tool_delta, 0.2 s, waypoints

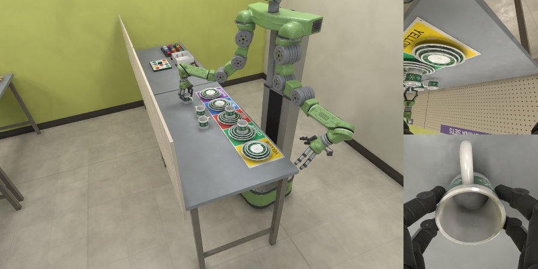R -201 1048 1875, 1 100 0, -68 0 -73, 54, tips 19 -35 147, 18 35 147, -18 35 147, -18 -35 147. L 444 945 1013, -62 74 26, -39 0 -92, 126, tips 19 101 127, 18 -102 129, -18 -102 128, -18 102 129. Base. Camera 1919, -4 61 79, 100 7 0

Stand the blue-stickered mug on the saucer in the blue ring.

R500500500500500500483t500516497i500477493m500476493r500525494 L500500500t500500500i500500499m500500499r500501499 B500500500
